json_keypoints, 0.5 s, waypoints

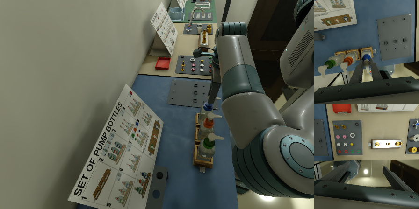R 439 -381 277, 0 0 -100, 0 -100 0, 128. L 411 284 195, 0 0 -100, 15 -99 0, 25. Base. Camera 441 742 662, 28 -58 -77, -93 -36 -7
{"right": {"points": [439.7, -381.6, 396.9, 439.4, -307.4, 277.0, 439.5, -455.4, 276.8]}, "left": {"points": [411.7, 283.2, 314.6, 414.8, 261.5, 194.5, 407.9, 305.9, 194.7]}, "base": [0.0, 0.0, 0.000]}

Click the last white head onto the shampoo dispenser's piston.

{"right": {"points": [439.4, -381.7, 396.8, 439.3, -307.5, 276.9, 439.3, -455.5, 276.7]}, "left": {"points": [411.5, 282.2, 300.7, 412.7, 272.8, 180.7, 409.7, 292.6, 180.7]}, "base": [0.0, -0.1, 0.000]}
